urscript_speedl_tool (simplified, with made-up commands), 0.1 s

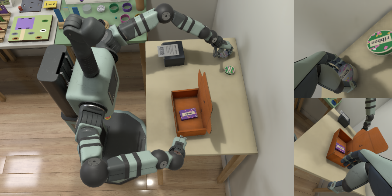R 61 1194 379, 1 100 1, 30 -1 95, 55, tips 13 6 105, 17 73 105, 4 74 106, -10 74 102. L 362 1336 973, 1 100 0, -97 1 -26, 47, tips 13 -12 104, 18 -71 105, 3 -73 105, -11 -67 102. Base. Camera 2155, -5 88 47, 100 5 0

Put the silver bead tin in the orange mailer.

right: speedl(in_tool([0.000, 0.000, 0.000, 0.00, 0.00, 0.00]), a=5)
right: rq_move(81)
right: set_thumb([0.000, 0.000, 0.000])
right: set_index([0.000, 0.000, 0.000])
right: set_middle([0.000, 0.000, 0.000])
right: set_ring([0.000, 0.000, 0.000])
left: speedl(in_tool([0.002, -0.002, -0.045, 0.00, 0.00, 0.00]), a=5)
left: rq_move(153)
left: set_thumb([0.000, 0.000, 0.000])
left: set_index([0.000, 0.000, 0.000])
left: set_middle([0.000, 0.000, 0.000])
left: set_ring([0.000, 0.000, 0.000])
set_base([0.000, 0.000, 0.00])
